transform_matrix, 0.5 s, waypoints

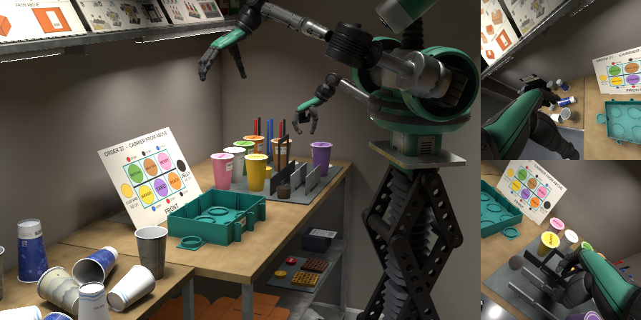R 160 -540 242, 0 9 -100, 90 -43 -4, 31, tips 15 24 124, 24 70 125, 6 70 125, -10 40 66, -21 39 59. L 550 -36 530, 0 0 -100, -100 0 0, 96, tips 15 12 123, 21 -106 124, 4 -106 125, -13 -107 122, -28 -104 102. Base. Camera 799 1697 754, -16 -95 -26, -99 17 -1
right matrix: 0.436 0.900 0.002 0.160 0.896 -0.435 0.088 -0.540 0.080 -0.037 -0.996 0.242; gripper: 0.031; thumb: 0.015 0.024 0.124; index: 0.024 0.070 0.125; middle: 0.006 0.070 0.125; ring: -0.010 0.040 0.066; little: -0.021 0.039 0.059
left matrix: 0.000 -1.000 -0.003 0.550 -1.000 0.000 0.001 -0.036 -0.001 0.003 -1.000 0.530; gripper: 0.096; thumb: 0.015 0.012 0.123; index: 0.021 -0.106 0.124; middle: 0.004 -0.106 0.125; ring: -0.013 -0.107 0.122; little: -0.028 -0.104 0.102
base: 0.000 0.000 0.000

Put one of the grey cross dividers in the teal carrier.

right matrix: 0.475 0.877 0.067 0.115 0.880 -0.474 -0.034 -0.548 0.002 0.075 -0.997 0.202; little: -0.021 0.039 0.060
